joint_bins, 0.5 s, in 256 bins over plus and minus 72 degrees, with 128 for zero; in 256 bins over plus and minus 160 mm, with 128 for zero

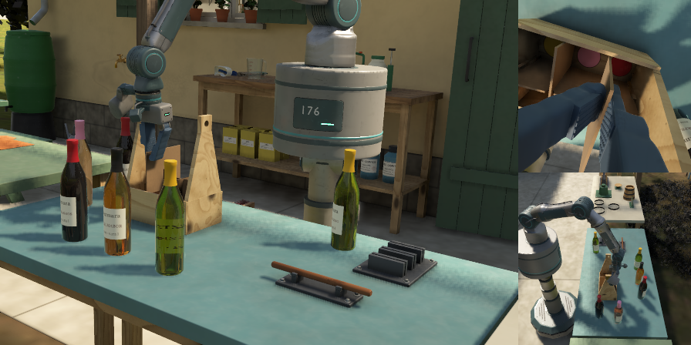R joints 35 64 84 -3 37 165, 510 -350 165, -9 2 -100, -30 -95 1, 2. Torso joints 383. Base. Camera 1917 372 514, -93 -29 -23, -30 95 4

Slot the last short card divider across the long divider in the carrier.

128 140 121 128 123 128 0 128 128 128 128
